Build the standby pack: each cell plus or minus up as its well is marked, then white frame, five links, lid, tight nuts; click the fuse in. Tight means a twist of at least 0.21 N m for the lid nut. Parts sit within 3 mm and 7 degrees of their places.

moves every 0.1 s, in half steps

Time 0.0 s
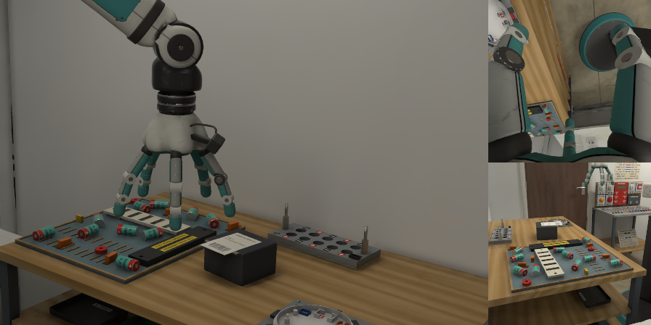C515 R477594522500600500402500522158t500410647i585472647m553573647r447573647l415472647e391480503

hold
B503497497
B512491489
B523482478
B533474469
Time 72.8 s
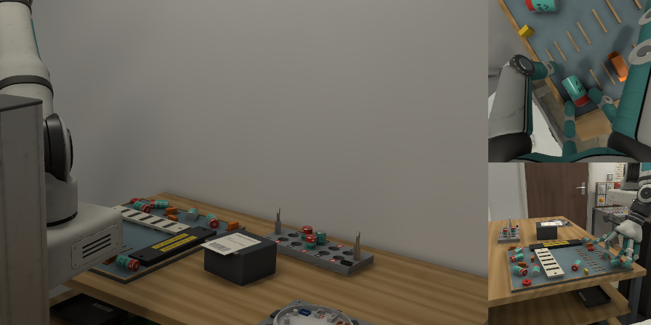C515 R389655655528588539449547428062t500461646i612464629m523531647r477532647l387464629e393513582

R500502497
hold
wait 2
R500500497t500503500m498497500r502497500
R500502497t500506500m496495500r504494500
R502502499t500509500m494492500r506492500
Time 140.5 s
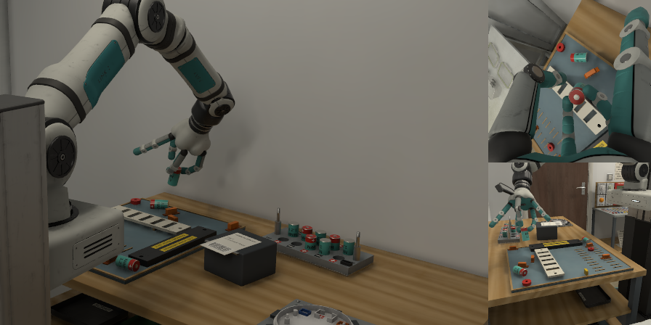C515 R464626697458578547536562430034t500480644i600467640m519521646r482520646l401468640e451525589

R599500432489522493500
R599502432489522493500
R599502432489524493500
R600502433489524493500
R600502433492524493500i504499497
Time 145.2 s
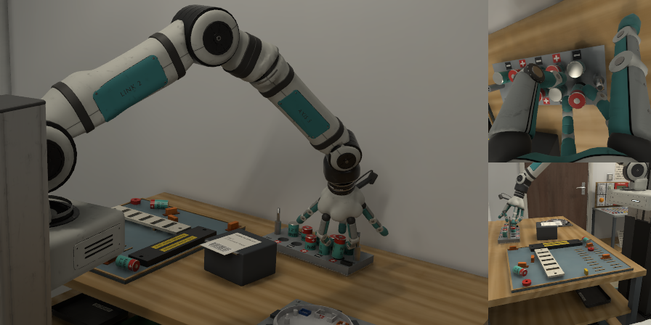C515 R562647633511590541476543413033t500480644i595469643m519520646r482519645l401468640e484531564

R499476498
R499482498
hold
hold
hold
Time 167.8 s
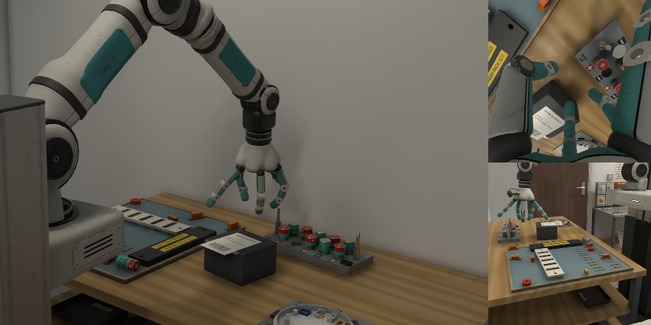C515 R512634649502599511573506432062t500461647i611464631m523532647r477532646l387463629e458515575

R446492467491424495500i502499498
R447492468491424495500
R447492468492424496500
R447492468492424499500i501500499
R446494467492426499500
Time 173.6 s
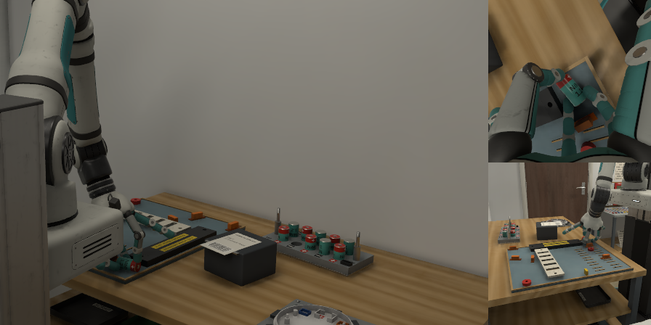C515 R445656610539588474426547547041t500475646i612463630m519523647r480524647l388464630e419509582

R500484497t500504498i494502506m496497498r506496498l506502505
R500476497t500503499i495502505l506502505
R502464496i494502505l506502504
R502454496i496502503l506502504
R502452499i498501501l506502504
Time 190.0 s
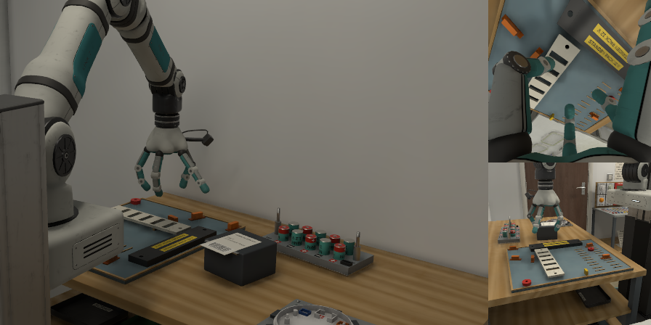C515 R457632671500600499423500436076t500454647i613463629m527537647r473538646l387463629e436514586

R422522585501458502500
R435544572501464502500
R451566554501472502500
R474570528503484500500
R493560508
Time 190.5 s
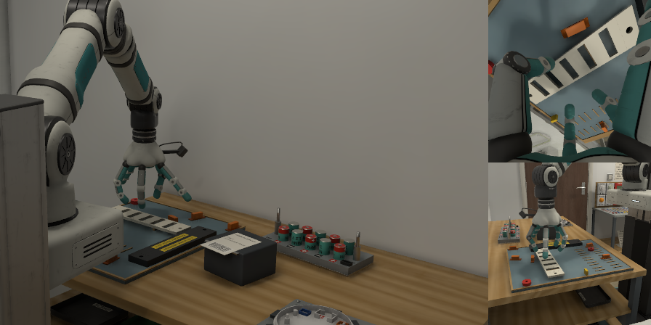C515 R443647686500600499442500418076t500454647i613463629m527537647r473538646l387463629e430530599

R502534496
hold
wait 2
R502498499
hold
R503506498
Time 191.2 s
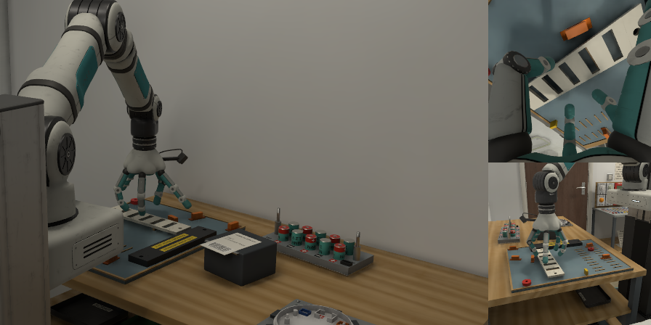C515 R443650686500600500442500419076t500454647i613463629m527537647r473538646l387463629e430532601

R505522496
R505532496498500501500
R502528496
R499520496
R500512497
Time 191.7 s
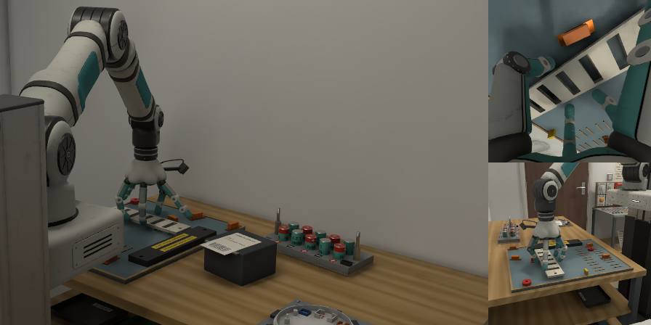C515 R444657686500600499442499419076t500454647i613463629m527537647r473538646l387463629e431536603

R500506497
hold
hold
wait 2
R502498496
hold
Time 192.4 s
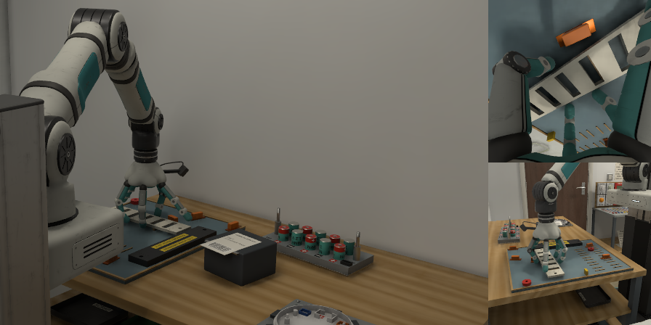C515 R444658685500600499442499419076t500454647i613463629m527537647r473538646l387463629e431536603

R503498498
hold
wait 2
R500498497t500503500m498497500r502498500
Rt500507500m496494500r504495500
Rt500510500m494492500r505492500
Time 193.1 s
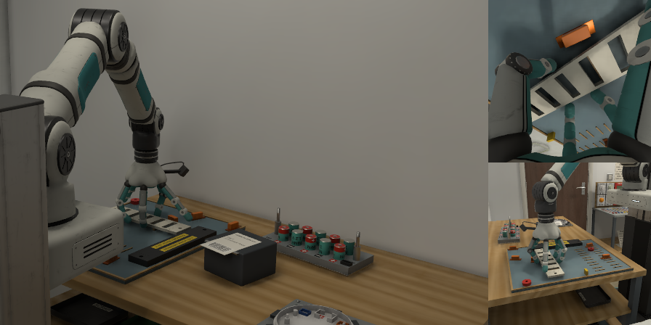C515 R444658686500600500442499419068t500459647i613463629m525534647r475535646l387463629e431537603

Rt500510500m496495500r506491500
Rt500501500m499499500r502496500
Rt500503499m498498499r500499500l501500501
Rt500504498i497501503m498496499r501499499l503501503
Rt500506498i496501504m497496499r501498499l505502504
R500494497i495501504m498496499l505502504
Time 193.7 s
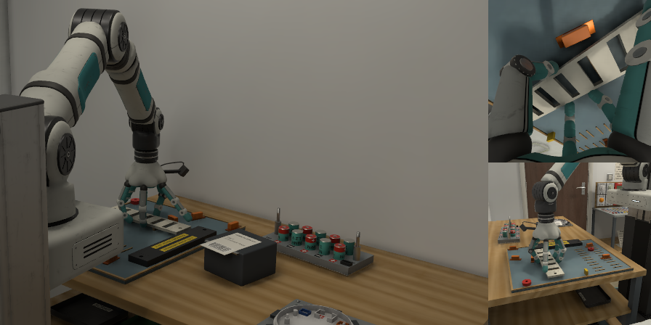C515 R444658686500600500442499419062t500461647i611464631m523532647r477532647l389464631e431537603

R500490497t500505499i496501503l503501503
R500484497i497501502l506502505
R500476497i496502503r502497499
R500468497i495502504l503501502
R500462497
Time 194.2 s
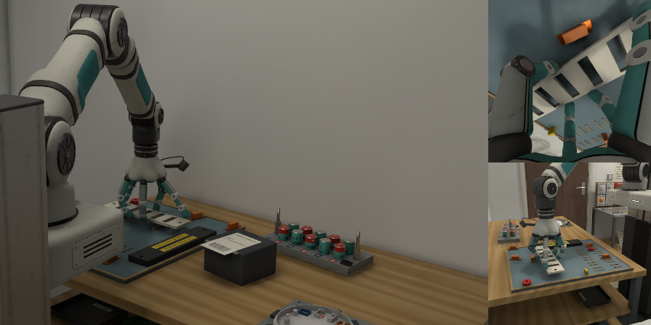C515 R444654685500600500442500419062t500462647i604466636m523532647r477532647l397467637e431534602

R500466497m499495499r501497499l501500500
R502474499
R502484499
hold
hold
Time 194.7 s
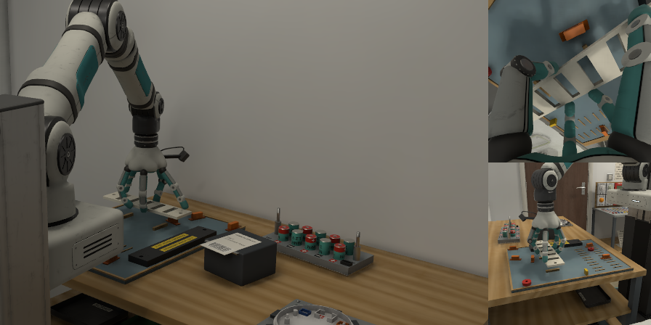C515 R444648686500600500442499419062t500461647i602467638m523531647r477532646l398467637e431531600

R503464495500502500500
R512432493500508500500
R540434483502534499500
R569458471500560500500
R584478467500572500500
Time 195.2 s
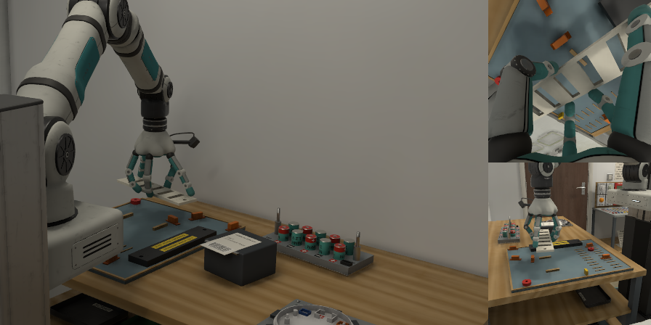C515 R452637682500600500424500436062t500461647i602467638m523531647r477532646l398467637e434524595

R585490469500574500500
R584498467500574500500
R584498467500574500500
R584496467500574500500
R585496469500574500500
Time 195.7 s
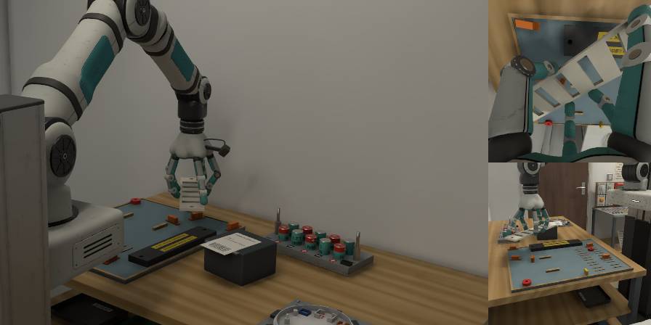C515 R476636674499600500400499501062t500461647i602467638m523531647r477532646l398467637e444523591

R585498469500574500500
R584498467500574500500
R584498467499574498500
R584498467499574498500
R584498467500574500500
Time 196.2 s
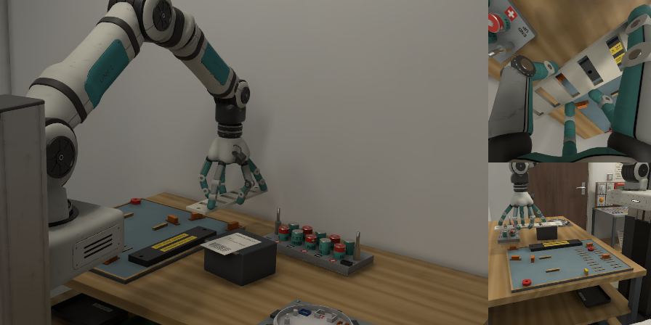C515 R499636666500600500425500567062t500461647i602467638m523531647r477532646l398467637e455525588

R584498467500574500500
R584496467500572500500
R582498468500572500500
R582498468500574500500
R584498467499574498500
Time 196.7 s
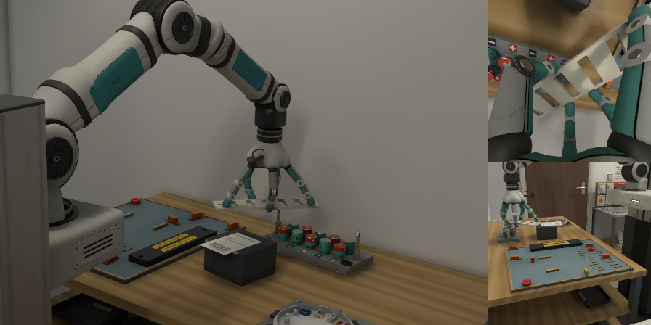C515 R522636658499600500487499599062t500461647i602467638m523531647r477532646l398467637e465530584

R584498467499574498500
R582498468502574499500
R580498469502572499500
R576498470500568500500
R558506477500554500500
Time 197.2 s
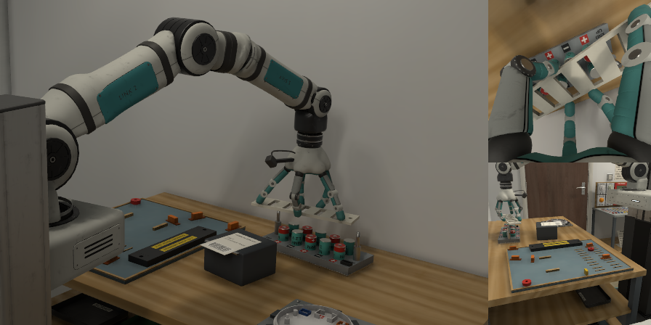C515 R544636650499600501553500585062t500461647i602467638m523531647r477532646l398467637e476539581

R540512483500536500500
R518508491500518500500m498496499r500497499l501500501
R505500496
hold
hold
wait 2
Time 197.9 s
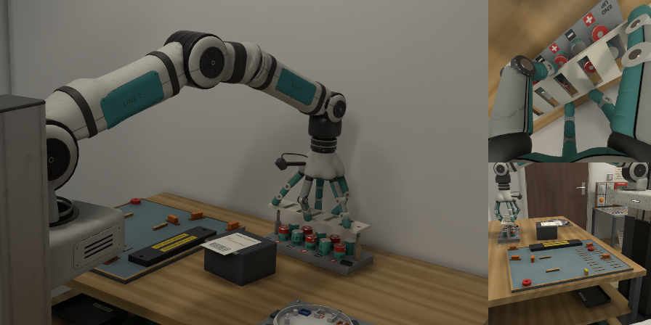C515 R550638648499600501567500574062t500461647i602467638m523531647r477532646l398467638e479544581

R496498498
hold
R497496500
hold
hold
hold
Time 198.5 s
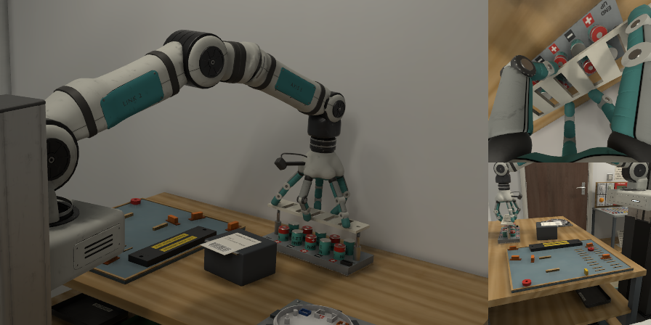C515 R550638648499600501567500575062t500461647i602467638m523531647r477532646l398467638e479544581

R498500497499500498500
R499504496
R499504498
R499504498
R499502498
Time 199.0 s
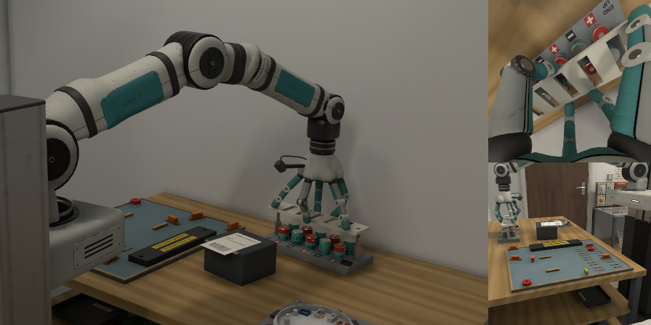C515 R550640648500600500567500575062t500461647i602467638m523531647r477532646l398467638e479544581

R499502498
R499504498
R499504498
R499502498
hold
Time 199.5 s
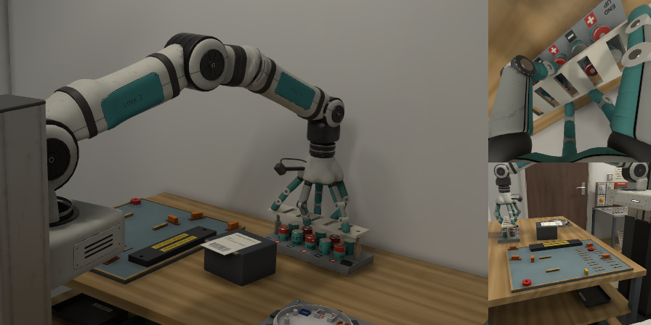C515 R550641648500600500567500575062t500461647i602467638m523531647r477532646l398467638e479545581

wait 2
R498502497
R498508497
R499508498
R499504498
R499502498
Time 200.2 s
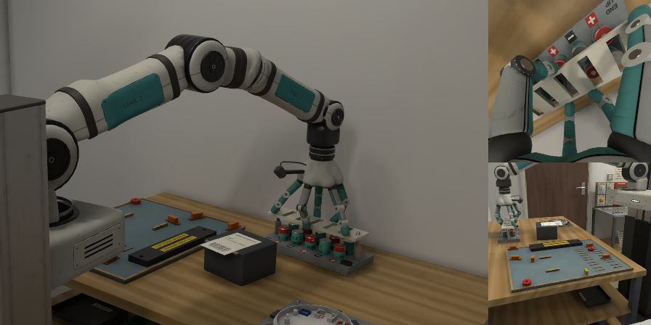C515 R550643648500600500567500575062t500461647i602467638m523531647r477532646l398467638e480546582

hold
hold
hold
R498506497
R498514497
R499518498
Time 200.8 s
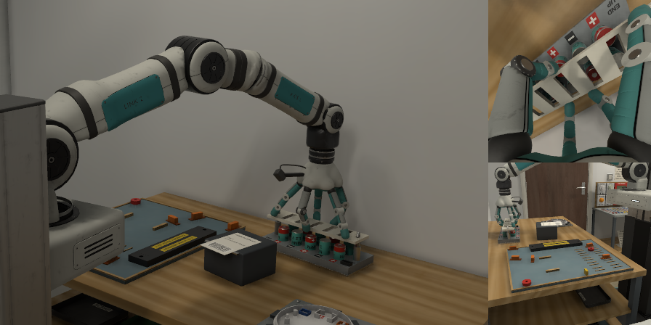C515 R550645647500600500567500575062t500461647i602467638m523531647r477532646l398467638e480547582

R499516498
R499510498
R499504498
hold
hold
